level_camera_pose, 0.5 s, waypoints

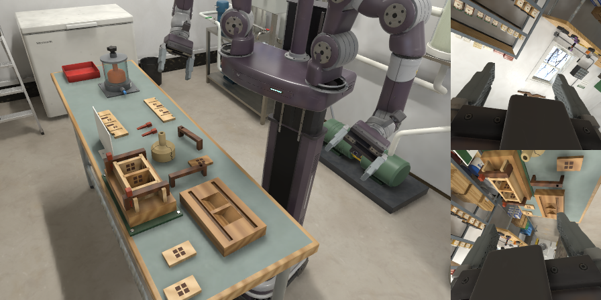R -161 465 1116, -7 73 -68, 84 41 36, 94. L 306 465 629, -67 7 -74, 71 33 -62, 94. Base. Camera 782, 2 58 81, 100 -3 0
R460616529493573432584541536094 L577616407433507426571533438094 B500500500

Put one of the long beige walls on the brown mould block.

R460632529493573432584542536094 L577631407433507426571533438094
